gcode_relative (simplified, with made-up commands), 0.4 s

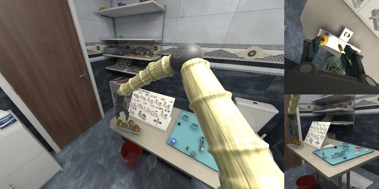R 737 165 127, 1 1 -100, -18 -98 -1, 70. Base. Camera 140 0 703, 86 0 -51, 0 -100 0

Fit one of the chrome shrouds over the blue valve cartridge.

G91 G1 X-23.6 Y-105.3 Z6.7 A-0.2 B-0.1 C-1.2 S70.5
